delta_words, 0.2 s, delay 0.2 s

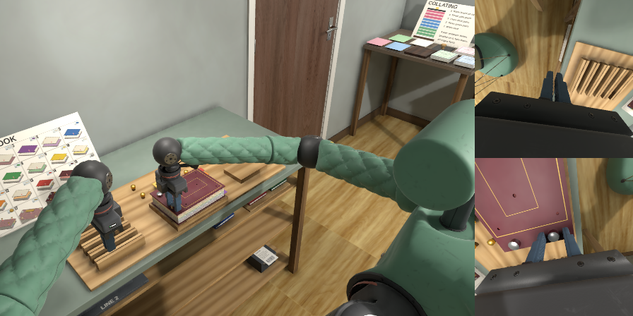R -214 843 968, -1 100 0, 68 0 -73, 34. L -327 729 684, 0 100 1, -70 -1 72, 6. Base. Camera 1733, 0 56 83, 100 1 0

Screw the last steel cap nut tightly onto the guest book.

R up 7 tipaway 0 close 1 L open 2 B500500500
